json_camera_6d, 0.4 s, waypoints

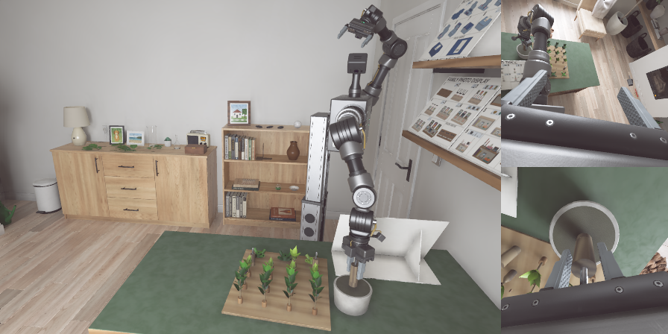R 376 377 1121, -1 96 29, 42 27 -86, 40. L 468 -589 1446, -61 72 -34, -79 -49 37, 110. Base. Camera 1627, 1 -96 -29
{"right": {"position": [0.376, 0.377, 1.121], "rotation": [0.906, -0.113, 0.409, 0.424, 0.268, -0.865], "gripper": 0.040}, "left": {"position": [0.468, -0.589, 1.446], "rotation": [-0.100, -0.496, -0.862, -0.789, -0.488, 0.373], "gripper": 0.110}, "base": [0.000, 0.000, 0.000]}

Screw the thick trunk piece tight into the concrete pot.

{"right": {"position": [0.376, 0.377, 1.122], "rotation": [0.994, -0.020, 0.112, 0.113, 0.292, -0.950], "gripper": 0.000}, "left": {"position": [0.468, -0.589, 1.446], "rotation": [-0.100, -0.496, -0.862, -0.789, -0.489, 0.373], "gripper": 0.110}, "base": [0.000, 0.000, 0.000]}
